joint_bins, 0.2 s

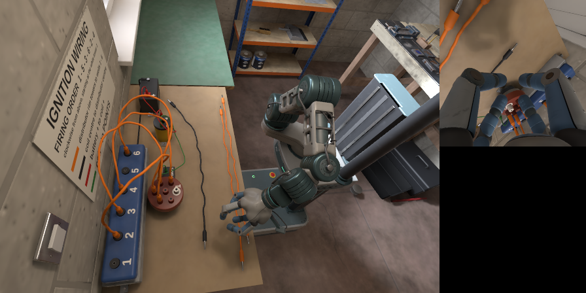R joints 31 -110 26 93 45 42 49, 474 300 995, 55 3 -84, 83 -13 54, 34, tips 0 -27 158, 27 0 158, 0 27 157, -26 0 157. Torso joints 580. Base. Camera 638 479 1715, -20 -53 -83, -98 15 14

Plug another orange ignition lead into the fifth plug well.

117 144 144 102 108 154 167 55 128 128 128 128 128 128 128 128 128 128 128 128 128 128 128 128
